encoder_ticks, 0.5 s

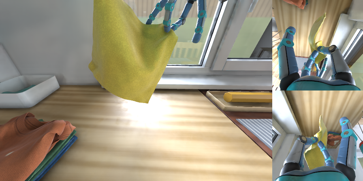R joints 101 53 -81 97 117 -69 -72, 470 -87 285, 0 37 -93, -69 68 27, 2, tips 0 -8 120, 75 0 122, 0 7 120, -75 0 122. L joints 137 35 -115 80 -38 75 107, 464 56 367, 3 0 -100, 59 81 2, 1, tips 0 9 120, 75 0 122, 0 -6 119, -75 0 121. Torso joints 398. Base. Head 0 30. Camera 168 0 274, 87 0 -50, 0 -100 0
3196,2653,1130,3149,3374,1268,1234,2,0,-8,120,75,0,122,0,7,120,-75,0,122,3609,2443,740,2964,1612,2905,3267,1,0,9,120,75,0,122,0,-6,119,-75,0,121,398,0,0,2048,2048,2390

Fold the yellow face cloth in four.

3195,2653,1130,3149,3373,1268,1234,0,0,4,112,75,0,122,0,-9,109,-75,0,122,3609,2443,740,2964,1611,2905,3267,0,0,-3,113,75,0,122,0,10,108,-75,0,122,398,0,0,2048,2048,2389
